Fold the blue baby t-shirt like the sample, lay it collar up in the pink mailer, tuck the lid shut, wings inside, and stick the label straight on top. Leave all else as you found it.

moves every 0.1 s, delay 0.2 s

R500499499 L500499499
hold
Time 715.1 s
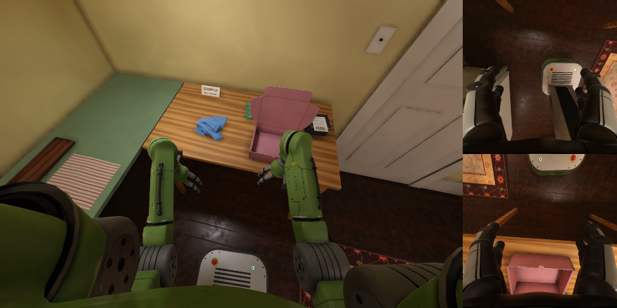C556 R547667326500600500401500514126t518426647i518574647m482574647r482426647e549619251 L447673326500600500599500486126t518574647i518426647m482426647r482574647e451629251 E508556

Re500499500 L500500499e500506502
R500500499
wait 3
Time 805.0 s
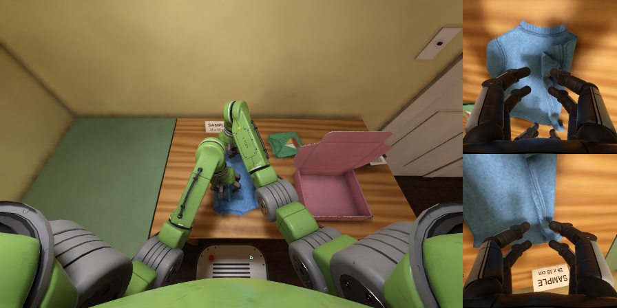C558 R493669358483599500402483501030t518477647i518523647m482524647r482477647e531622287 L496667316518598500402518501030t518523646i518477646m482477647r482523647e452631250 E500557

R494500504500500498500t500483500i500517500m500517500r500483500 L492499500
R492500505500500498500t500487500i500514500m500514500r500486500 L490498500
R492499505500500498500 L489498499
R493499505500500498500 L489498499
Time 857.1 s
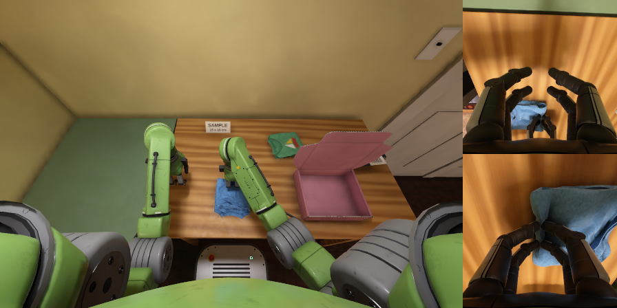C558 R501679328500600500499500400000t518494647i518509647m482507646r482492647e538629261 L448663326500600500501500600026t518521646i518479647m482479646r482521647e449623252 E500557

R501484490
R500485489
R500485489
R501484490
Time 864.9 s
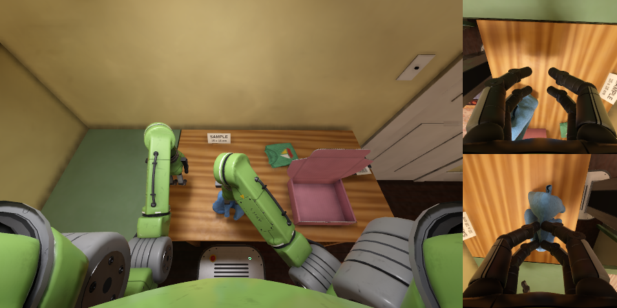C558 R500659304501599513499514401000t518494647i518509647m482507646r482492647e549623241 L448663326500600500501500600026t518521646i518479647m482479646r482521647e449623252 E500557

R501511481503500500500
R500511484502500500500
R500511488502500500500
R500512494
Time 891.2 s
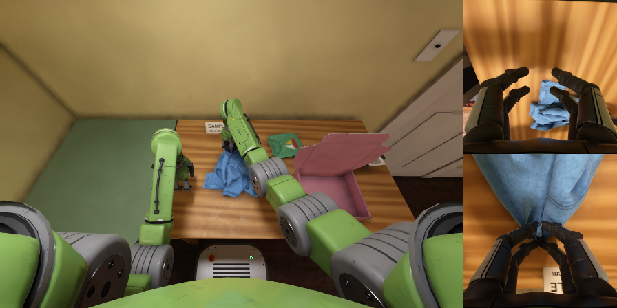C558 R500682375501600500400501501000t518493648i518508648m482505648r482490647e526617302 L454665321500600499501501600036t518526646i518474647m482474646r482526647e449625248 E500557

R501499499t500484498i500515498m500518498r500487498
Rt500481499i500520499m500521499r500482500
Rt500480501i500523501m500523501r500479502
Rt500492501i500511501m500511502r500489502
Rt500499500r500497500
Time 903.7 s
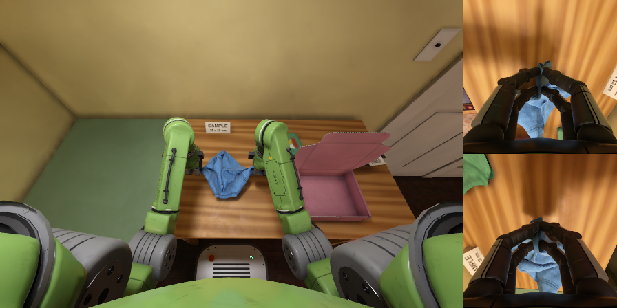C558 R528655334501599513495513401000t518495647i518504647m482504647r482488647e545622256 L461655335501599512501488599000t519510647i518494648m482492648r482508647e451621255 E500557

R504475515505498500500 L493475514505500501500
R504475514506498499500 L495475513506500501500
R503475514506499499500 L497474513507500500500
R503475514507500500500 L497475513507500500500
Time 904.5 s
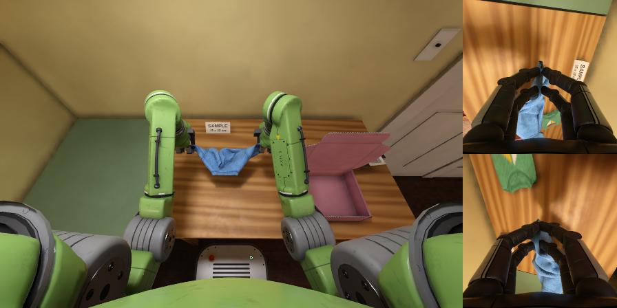C558 R531634347501596529499529404000t518495647i518504647m482504647r482488647e543615265 L458634347501596528501472596000t519510647i518494648m482493647r482508647e451614264 E500557

R503475514507500500500 L498475514507500500500
R503475514507500500500 L498475514507500500500
R503475514506500500500 L497475515507499500500
R502475515506500500500 L497475515506499500500
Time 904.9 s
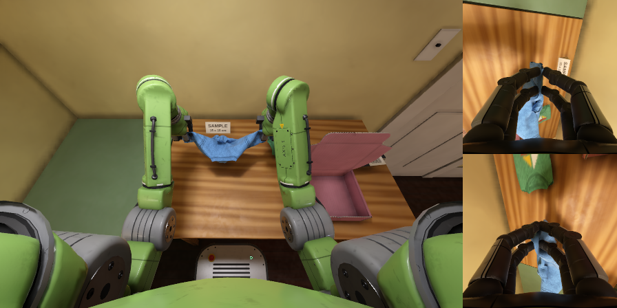C558 R532624354501593538499538407000t518495647i518504647m482504647r482488647e543612269 L457624354501593538501462593000t519510647i518494647m482493647r482508647e451612269 E500557

R502476515507500500500 L497475515506500500500
R502475515507500500500 L498475515507500500500
R502475515507500500500 L498476514507500500500
R502476514506500500500 L498477514506500500500
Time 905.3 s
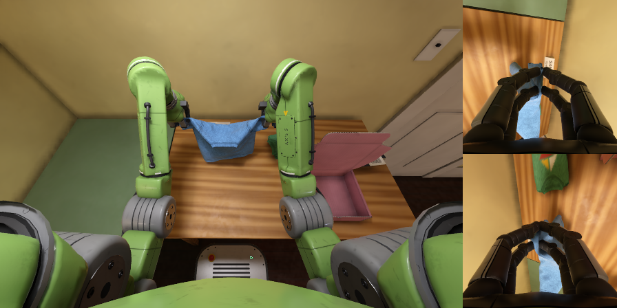C558 R534612362501588547499547412000t518495647i518504647m482504647r482488647e542608275 L456612363501588547500453588000t519510647i518494647m482493647r482508647e451608275 E500557

R502481511505500500500 L498480511505500500500
R502486508504500500500 L499485508504500501500
R501492503 L500492503
L500497500501500500500
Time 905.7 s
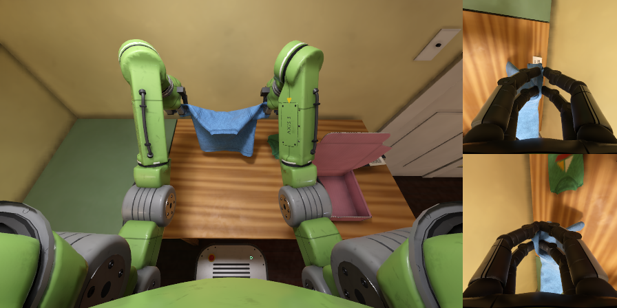C558 R534604367501585552499552415000t518495647i518504647m482503647r482488647e542605280 L455604368500585552501448585000t519510647i518494647m482493647r482508647e451605280 E500557

hold
hold
hold
hold
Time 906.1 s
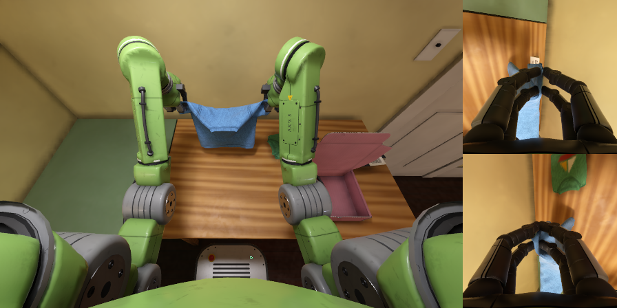C558 R534604367501585552499552415000t518495647i518504647m482503647r482488647e542605280 L455604368501585552501448585000t519510647i518494647m482493647r482508647e451605280 E500557

hold
hold
hold
hold
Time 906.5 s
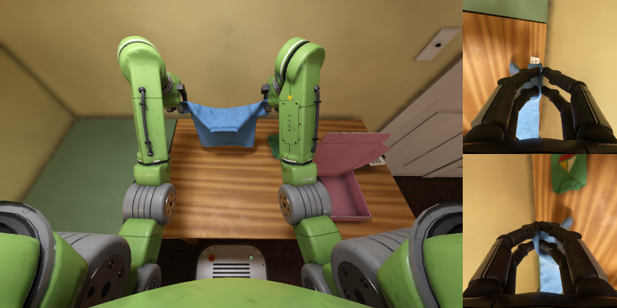C558 R534604367501585552499552415000t518495647i518504647m482503647r482488647e542605280 L455604368501585552501448585000t519510647i518494647m482493647r482508647e451605280 E500557

hold
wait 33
R501500500 L500500499e500503504
R501501500 L499501500
R502502500 L497502501
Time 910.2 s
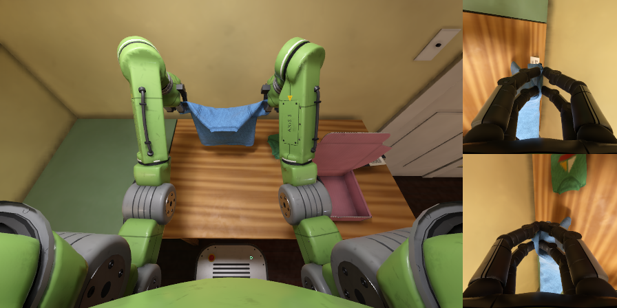C558 R534604367501585552499552415000t518495647i518504647m482504647r482488647e542604280 L455604368501585552501448585000t519510647i518494647m482493647r482508647e451604281 E500557

R502501501 L496502501
R502503501 L496502500
R502503501 L496502500499500500500
R502503501499500500500 L496503501
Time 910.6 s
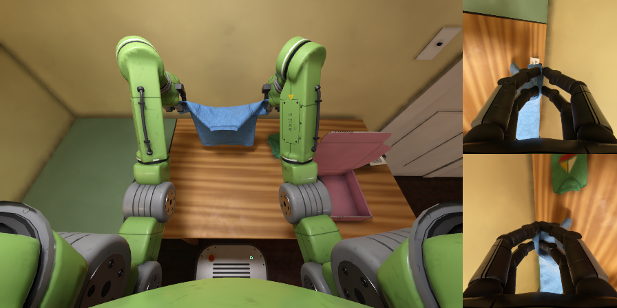C558 R535605368501585552499552415000t518495647i518504647m482504647r482488647e542605280 L453605369501585552501448585000t519510647i518495647m482493647r482508647e451605281 E500557

R502502501 L496503501
R502503501 L496503501
R502502501 L497502501
R502502500 L497501501500500500500
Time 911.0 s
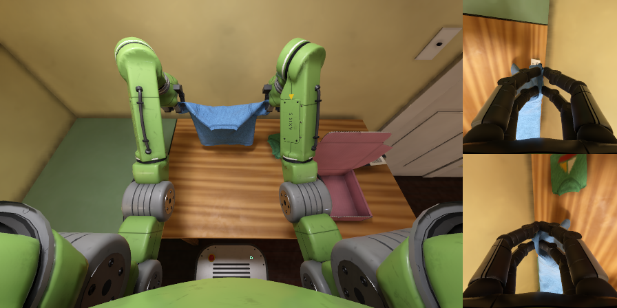C558 R536606369501586551499551414000t518495647i518504647m482504647r482488646e543606281 L452606370501586551501449586000t519510647i518495647m482493647r482508647e450606282 E500557

R502501500 L498501500
hold
hold
hold
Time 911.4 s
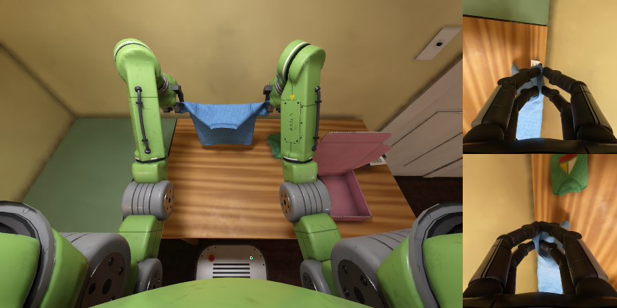C558 R537607370501586552499552414000t518495647i518504647m482504647r482488646e543606281 L451607370501586551500449586000t519510647i518495647m482493647r482508647e450606282 E500557

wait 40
R500503494498500500500 L500503494499500500500
R500508488497500500500 L500507489497500500500
R500512482496500500500 L500512483496500500500
R500515478495500500500 L500515478495500500500
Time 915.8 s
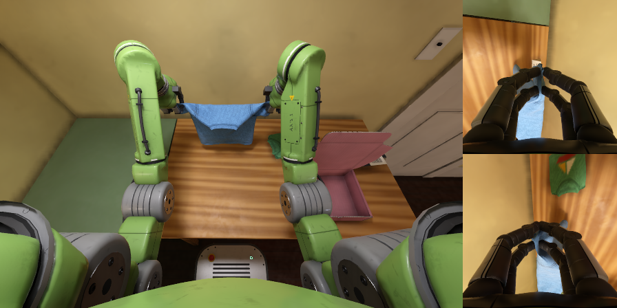C558 R537610366501587549499549413000t518495647i518504647m482504647r482488646e543607280 L451609367501587549500451587000t519510647i518495647m482493647r482508647e450607280 E500557

R500517477494500500500 L500517476494500500500
R501518477494500500500 L500517477494500500500
R500518478494500500500 L500518478494500500500
R500518479494500500500 L500519478493500500500e500507487
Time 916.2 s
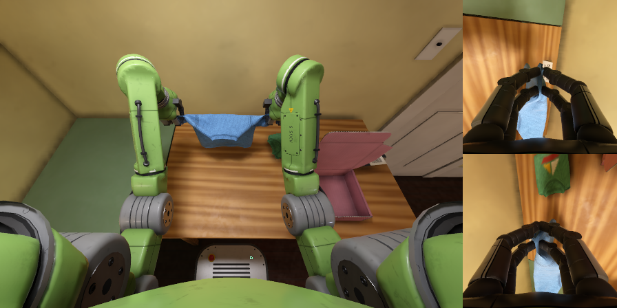C558 R537616358501590543499543410000t518495647i518504647m482504647r482488646e544609273 L451616359501590543501457590000t519510647i518495647m482493647r482508647e449609273 E500557

R500519478493500500500 L500519478493500500500e500507488
R500519478493500500500 L500519479494500500500e500507487
R500518478494500500500 L501518478494500500500
R500519478494500500500e502508488 L501518478493501500500
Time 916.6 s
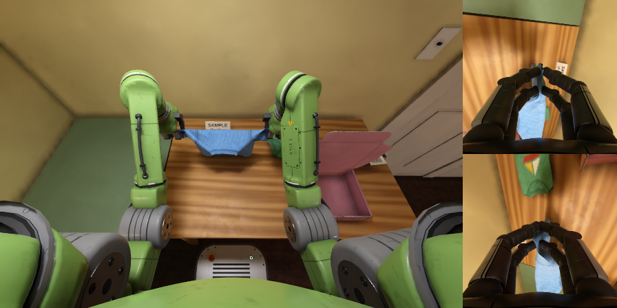C558 R536624349501594534499534406000t518495647i518504647m482504647r482488646e544611266 L450624349501594534500466594000t519510647i518494647m482493647r482508647e449612266 E500557

R500519478494500500500 L500518478494500500500
R500519478494500500500 L500520478495500500500
R500519478495500500500 L501520478495500500500
R501520478495500500500 L501520478495500500500
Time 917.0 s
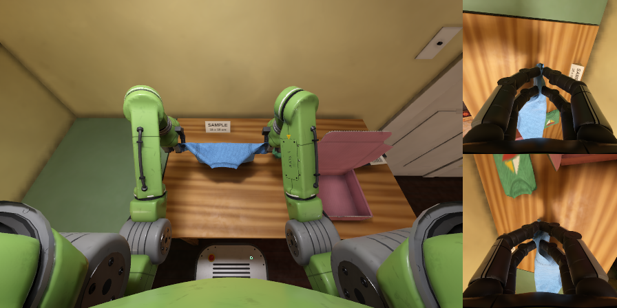C558 R536633339501596526499526404000t518495647i518504647m482504647r482488646e545614259 L451632340501596526501474596000t519510647i518494647m482493647r482508647e449614259 E500557

R501521478495500500500 L501520478495500500500
R501520478495500500500r500541473 L501520478495500500500
R501519478495500500500 L501519478495500500500
R500519478495500500500 L501519477495500500500
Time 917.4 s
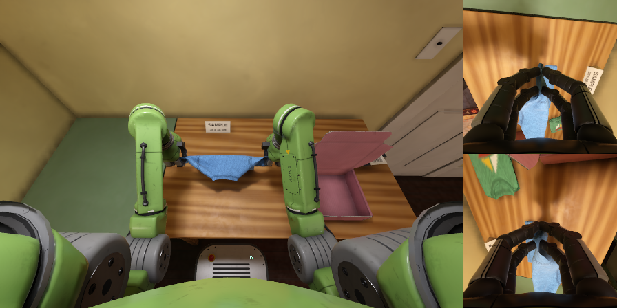C558 R536642330501598520499520402000t518495647i518504647m482504647r482489646e546618251 L451641331501598520501480598000t519510647i518494647m482493647r482508647e449617251 E500557

R500518477495500500500 L501518477495500500500
R501517476495500500500 L501517477495500500500
R501516476495500500500 L501516476495500500500
R501514476495500500500 L502514476495500500500
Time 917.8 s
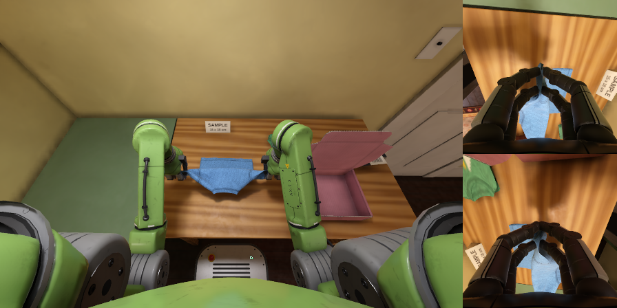C558 R537650320501599513498513401000t518495647i518504647m482504647r482489646e548620243 L451650321500599513501487599000t519510647i518494647m482493647r482508647e449619243 E500557

R501513475495500500500 L502513475495500500500
R501511475496500500500 L501511474495500500500
R501510474496500500500 L501510474496500500500
R501509473495500500500 L502509473496500500500
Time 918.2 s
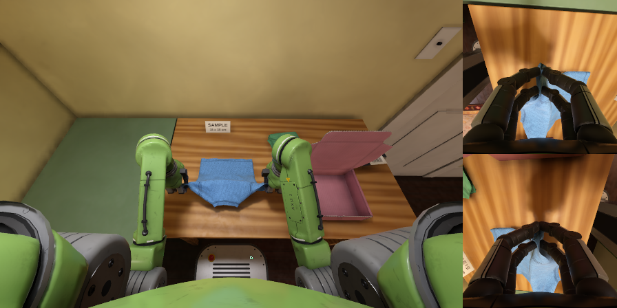C558 R537656308501600506498506400000t518495647i518504647m482504647r482489646e549621235 L452656309500600505501495600000t519510647i518494647m482493647r482508647e449620234 E500557

R502508472495500500500 L502508472495500500500
R502507472496500500500 L502507472495500500500
R502507471496500500500 L502507472495500500500
R502507471495500500500 L502507471495500500500
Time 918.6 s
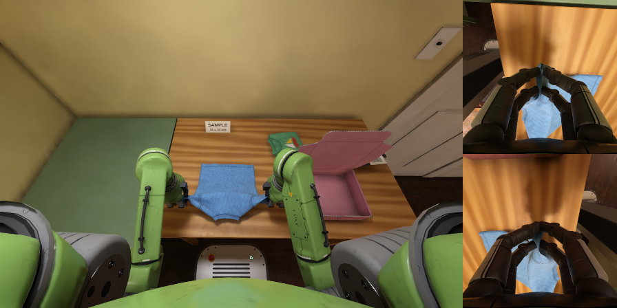C558 R537659297501600500498500400000t518495647i518504647m482504647r482489646e551621226 L452659298500600500501500600000t519510647i518494647m482493647r482508647e448618225 E500557

R502507471495500500500 L502507471496500500500
R501507470496500500500 L501507470496500500500
R501506469496500500500 L501506469496500499500
R502506470496500500500 L502507470496500499500
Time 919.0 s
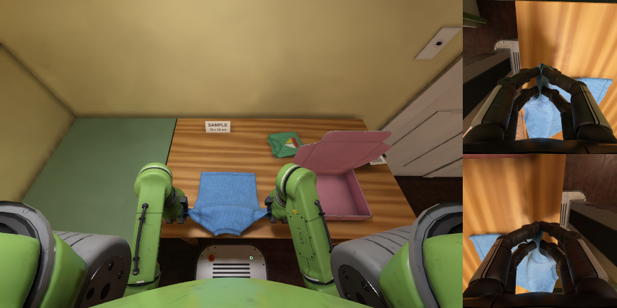C558 R538662284500600494498494400000t518495647i518504647m482504647r482489646e554621216 L453662285500600494501506600000t519510647i518494647m482493647r482508647e446621215 E500557

R501510477497500500500 L501510477496500500500
R500514485497500500500 L500514485
R500522492 L500522492
R500529497 L500529496
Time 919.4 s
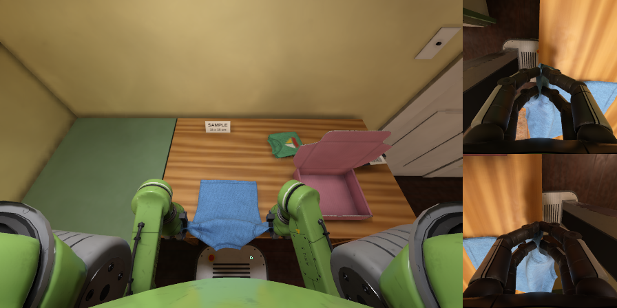C557 R538667274500599490498490401000t518495647i518504647m482504647r482489646e557624209 L453667275500600490501510600000t519510647i518494647m482493647r482507647e445623208 E500557

R500531500501500500500 L500530499
R500528501502500500500 L500528501501500500500
R500522503502500500500 L500523503502500500500
R500516504502500500500 L500516504503500500500
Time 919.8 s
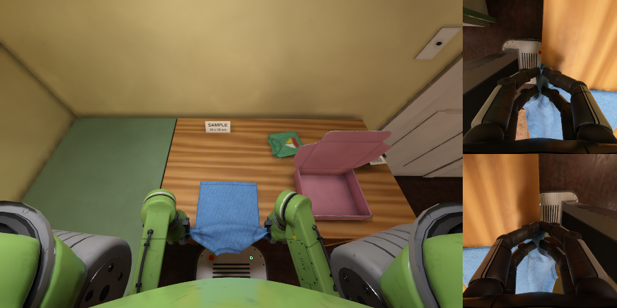C557 R538680273500600491498491400000t518495647i518504647m482504647r482489646e558631206 L453680274500600490501510600000t519510647i518494647m482493647r482507647e445631205 E500557

R500508502 L500508503
hold
R500500500
hold
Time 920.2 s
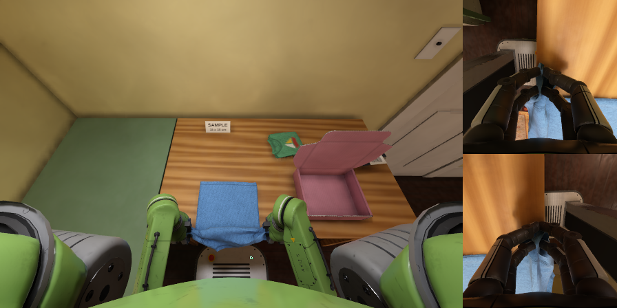C557 R538683274500600492498492400000t518495647i518504647m482504647r482489646e558633206 L453683275500600493501507600000t519510647i518494647m482493647r482508647e444632204 E500557

hold
L500500500
R500500501
R500500502
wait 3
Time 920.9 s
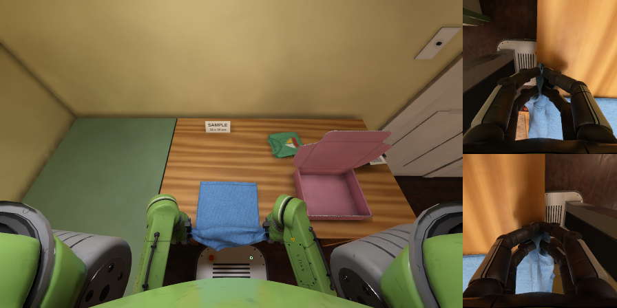C557 R538683275500600493498493400000t518495647i518504647m482504647r482489646e558633206 L453683275500600493501507600000t519510647i518494647m482493647r482508647e444632204 E500557

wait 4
R500499501502500500500t500525484i500465475m500464473r500537477 L500499501502500500500t500473484i500538473m500538474r500463475
R500498501504500500500t500510492i500484488m500483487r500520489 L500498502504500500500t500487492i500519487m500519487r500481488
R500498501t500491498i500508498m500508497r500499498 Lt500504498i500494497m500496497r500504497
Rt500485500i500517500m500517499r500490500 Lt499511499i500485499m500487499r500513499
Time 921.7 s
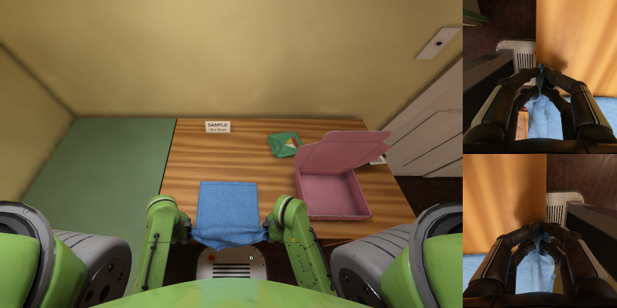C557 R538683275500600496498496400000t518494646i518504646m482505647r482490646e559633205 L453683275500600496501504600000t519510646i518494647m482492647r482508647e444632203 E500557

Rm500517500r500487501 Lt499513501i500483500m500485500r500516501
Rr500488502 Lr500513502
Rm500505501r500495501 Lt500503501i500495501m500495501r500505501
Rr500499500 Lt500499500
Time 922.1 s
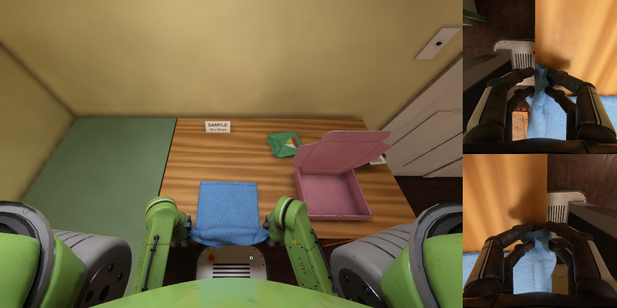C557 R538683275500600496498496400023t518480646i518519646m482521646r482479646e559633205 L453683276500600496501504600027t518522646i518479646m482479646r482521646e444632203 E500557

Rm500499500r500501500 Lm500501500r500499500
Lm500501500
Rm500499500
hold
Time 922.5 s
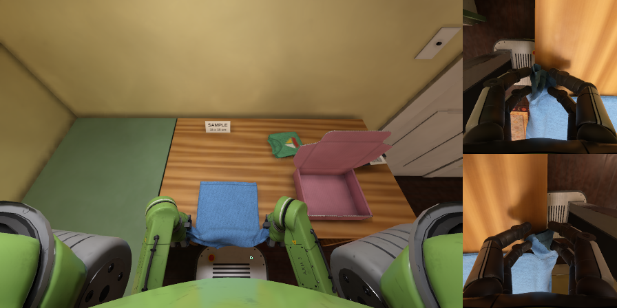C557 R538683275500600496498496400025t518479646i518521646m482522647r482479646e559633205 L453683276500600496501504600027t518521646i518479647m482478647r482521647e444632203 E500557

hold
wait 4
R500492500501500500500 L500492501
R500483501 L500483501501500500500
R500475502501500500500 L500475502502500500500
